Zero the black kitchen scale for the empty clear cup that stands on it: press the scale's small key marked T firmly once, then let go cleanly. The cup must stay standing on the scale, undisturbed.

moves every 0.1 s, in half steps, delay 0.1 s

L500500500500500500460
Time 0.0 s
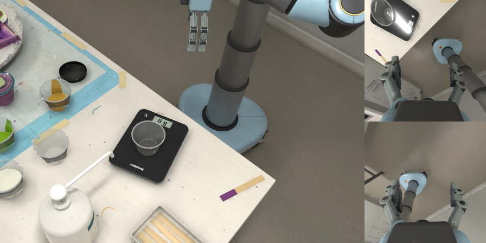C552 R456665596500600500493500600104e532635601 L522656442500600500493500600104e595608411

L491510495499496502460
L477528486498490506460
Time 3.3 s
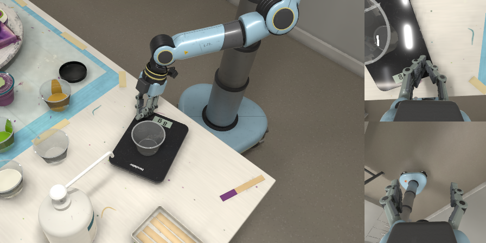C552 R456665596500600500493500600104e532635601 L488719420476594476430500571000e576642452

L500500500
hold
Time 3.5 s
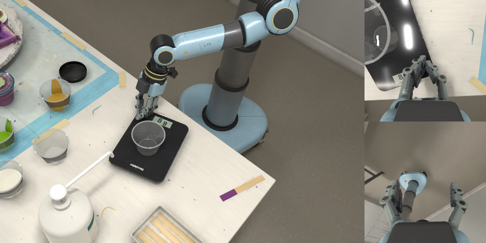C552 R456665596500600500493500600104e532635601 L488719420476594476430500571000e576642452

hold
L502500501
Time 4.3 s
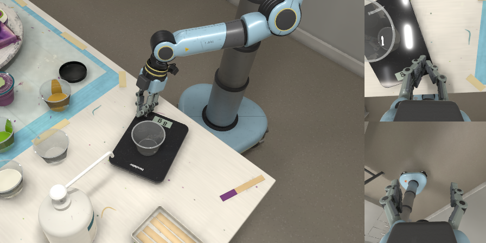C552 R456665596500600500493500600104e532635601 L489714421476594476430500571000e578642450

L505400516500500500540
L509404526500500500540
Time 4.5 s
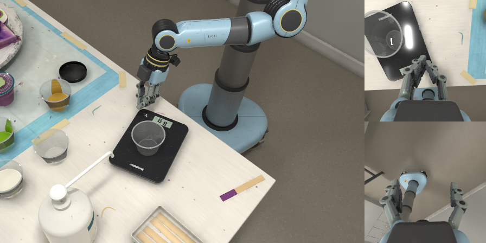C552 R456665596500600500493500600104e532635601 L489704422476594476430500571001e581641447

L511414531500500500540
L512426529500500500540
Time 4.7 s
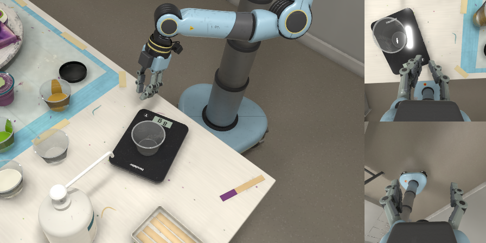C552 R456665596500600500493500600104e532635601 L490694424476594476430500571024e583640445

L510446522500500500540
L505464516500500500540
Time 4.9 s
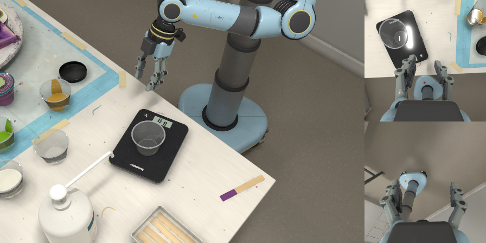C552 R456665596500600500493500600104e532635601 L492686428475594476430500571053e585639444

L503482509501500498537
hold
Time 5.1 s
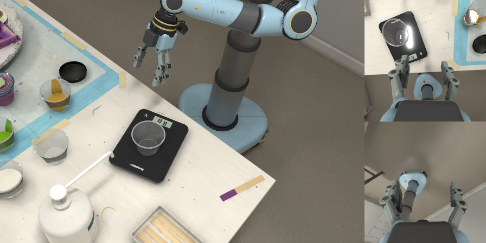C552 R456665596500600500493500600104e532635601 L492682429475594476430500571081e585639443

hold
hold
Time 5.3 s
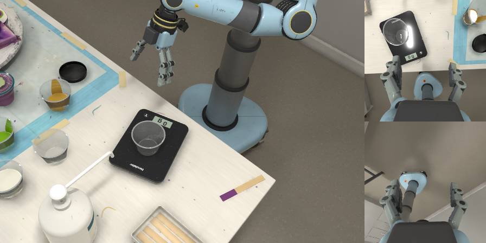C552 R456665596500600500493500600104e532635601 L492681430476594476430500571103e585639443

hold
hold
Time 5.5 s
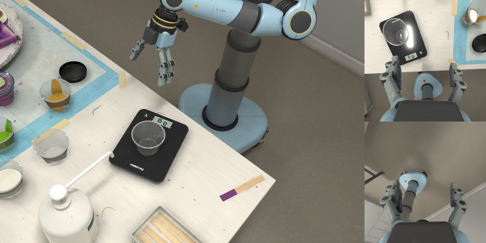C552 R456665596500600500493500600104e532635601 L492681430476594476430500571104e585639443

hold
hold
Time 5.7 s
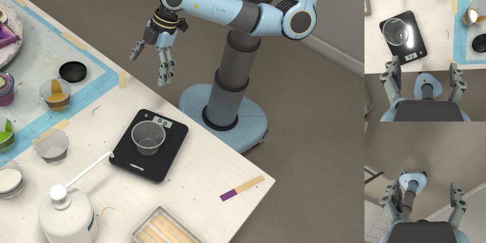C552 R456665596500600500493500600104e532635601 L492681430476594476430500571104e585639443

hold
hold
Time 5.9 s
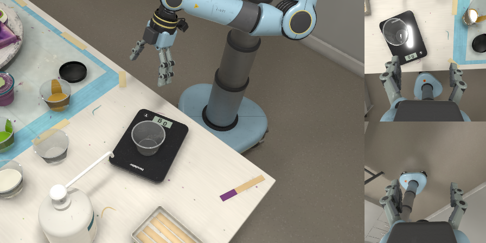C552 R456665596500600500493500600104e532635601 L492681430476594476430500571104e585639443

hold
hold
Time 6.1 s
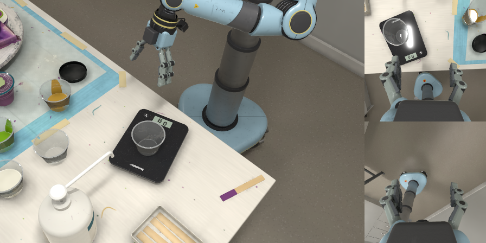C552 R456665596500600500493500600104e532635601 L492681430476594476430500571104e585639443

done
